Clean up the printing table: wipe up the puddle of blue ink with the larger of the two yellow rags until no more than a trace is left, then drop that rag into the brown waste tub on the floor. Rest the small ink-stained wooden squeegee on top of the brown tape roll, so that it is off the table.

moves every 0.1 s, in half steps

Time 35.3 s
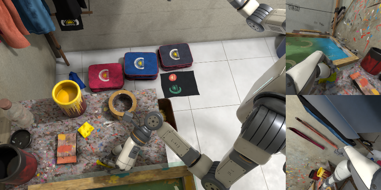C566 R519649420441509420421512559096t515488623i521606624m504606625r487607622l472604602e620664407 L477701281423563494502512599000t510451622i522459622m506442630r490457556l478458550e565682266

hold
hold
hold
hold
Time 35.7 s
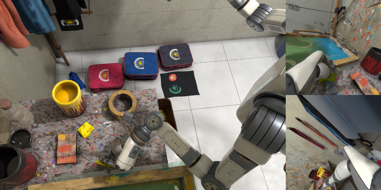C566 R519649420441509420421512559096t515488623i521606624m504606625r487607622l472604602e620664407 L477701281423563494502512599000t510451622i522459622m506442630r490457556l478458550e565682266

hold
hold
hold
hold
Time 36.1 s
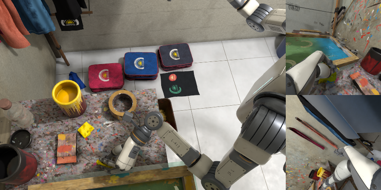C566 R519649420441509420421512559096t515488623i521606624m504606625r487607622l472604602e620664407 L477701281423563494502512599000t510451622i522459622m506442630r490457556l478458550e565682266

hold
hold
hold
L501504516500496500500
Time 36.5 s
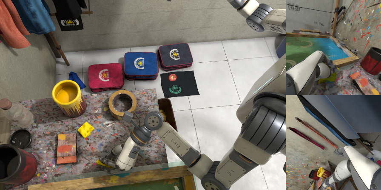C566 R519649420441509420421512559096t515488623i521606624m504606625r487607622l472604602e620664407 L477701281423563494502512599000t510451622i522459622m506442630r490457556l478458550e565682266

L504508537500490500500
L507514559500486500500
L508516567500484500500
L507524540500488500500
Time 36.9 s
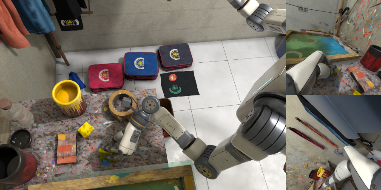C566 R519649420441509420421512559096t515488623i521606624m504606625r487607622l472604602e620664407 L478704292424563487493512599000t510451622i522459622m506442630r490457556l478458550e562684279

L507530502500494500500
L504530480
L503528478
L502526480e502498482
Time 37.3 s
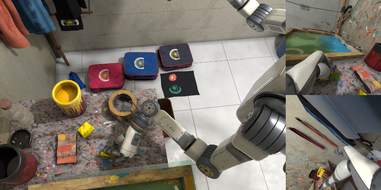C566 R519649420441509420421512559096t515488623i521606624m504606625r487607622l472604602e620664407 L479711289424563485490512599000t510451622i522459622m506442630r490457556l478458550e564684279

L501524485
L500522487
L501520491
L502518493
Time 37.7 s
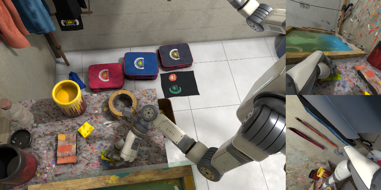C566 R519649420441509420421512559096t515488623i521606624m504606625r487607622l472604602e620664407 L480715287424563485490512599000t510451622i522459622m506442630r490457556l478458550e564684277

L502518493
L500512494
L500506494t506486494i498503498m499519490
L502506493t507482492i498505498m499521489
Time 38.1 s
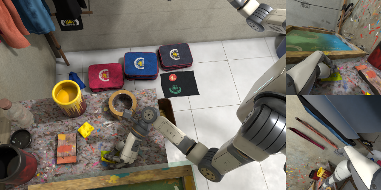C566 R519649420441509420421512559096t515488623i521606624m504606625r487607622l472604602e620664407 L479716286423562485490512599000t510450622i521460622m502443629r490457556l478458550e564684276

L509508495t508479490i498506497m500522488
L511512502t508476487i497507496m502523487
L505506509t507473485i496510495m498525485
L499504511t507470482i496513492m497528483
